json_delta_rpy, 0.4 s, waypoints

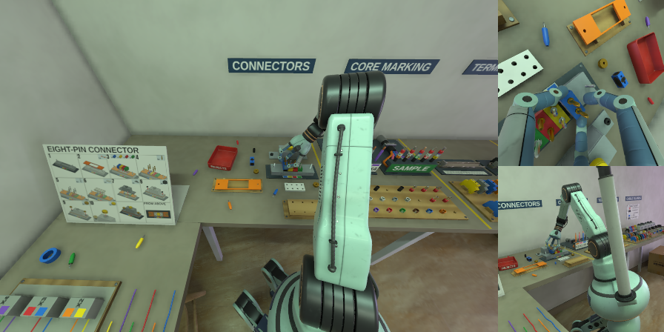R 328 -358 71, 33 47 -82, 92 -36 16, 34, tips 0 -31 146, 11 6 141, -27 16 146. Base. Head -45 45. Camera 40 153 609, 50 -50 -71, -70 -71 0

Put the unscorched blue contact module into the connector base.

{"arm": {"position": {"x": -1.6, "y": -2.8, "z": -1.9}, "rotation": {"roll": -0.5, "pitch": 1.4, "yaw": 0.0}, "grip": 0.13, "thumb": {"thumb_x": 0.0, "thumb_y": 12.5, "thumb_z": -4.2}, "index": {"index_x": -0.3, "index_y": -0.6, "index_z": -0.7}, "middle": {"middle_x": 10.7, "middle_y": -16.6, "middle_z": -6.2}}, "base": {"forward": -0.1, "left": 0.0, "turn_left": 0.0}}
